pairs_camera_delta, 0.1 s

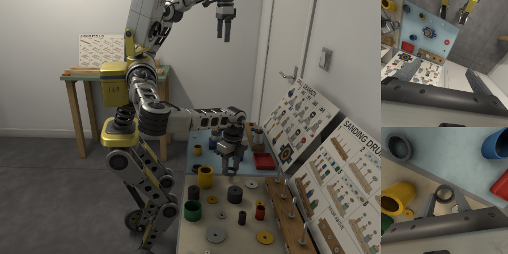R 147 155 1017, 0 90 43, 79 -26 56, 45. L 139 -382 1180, 0 90 43, -15 -42 89, 110. Base. Camera 613, 0 -90 -43

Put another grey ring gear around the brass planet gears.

R: position x=-1 y=-41 z=-12 grip=-10 | L: position x=+0 y=+0 z=+0 | base forward=+0 left=+0 turn_left=+0.0
